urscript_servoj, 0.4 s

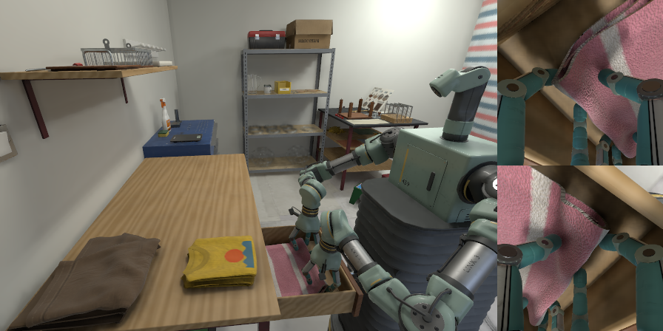R joints 53 26 -67 113 103 -127 -60, 428 -78 706, 6 7 -100, -100 0 -6, 50, tips 0 -33 147, 28 16 147, -28 16 147. L joints 54 26 -68 114 103 -126 -58, 426 80 706, 6 -7 -100, 100 1 6, 48, tips 0 32 147, 28 -16 147, -28 -16 147. Torso joints 249. Base. Camera 709 652 1379, -8 -92 -39, -100 9 -1
servoj([0.9275, 0.4528, -1.1667, 1.9802, 1.7991, -2.2128, -1.0417]) # right
rq_move(166) # right
set_thumb([0.000, -0.033, 0.147]) # right
set_index([0.028, 0.016, 0.147]) # right
set_middle([-0.028, 0.016, 0.147]) # right
servoj([0.9392, 0.4600, -1.1849, 1.9861, 1.7990, -2.2008, -1.0189]) # left
rq_move(168) # left
set_thumb([0.000, 0.032, 0.147]) # left
set_index([0.028, -0.016, 0.147]) # left
set_middle([-0.028, -0.016, 0.147]) # left
set_torso([0.249])
set_base([0.000, 0.000, 0.0000])

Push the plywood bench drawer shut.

servoj([1.0450, 0.4727, -1.2120, 2.0410, 1.9497, -2.2266, -0.9366]) # right
rq_move(162) # right
set_thumb([0.000, -0.034, 0.147]) # right
set_index([0.030, 0.017, 0.147]) # right
set_middle([-0.030, 0.017, 0.147]) # right
servoj([1.0535, 0.4792, -1.2253, 2.0498, 1.9437, -2.2137, -0.9188]) # left
rq_move(162) # left
set_thumb([0.000, 0.034, 0.147]) # left
set_index([0.029, -0.017, 0.147]) # left
set_middle([-0.029, -0.017, 0.147]) # left
set_base([0.000, 0.000, 0.0001])
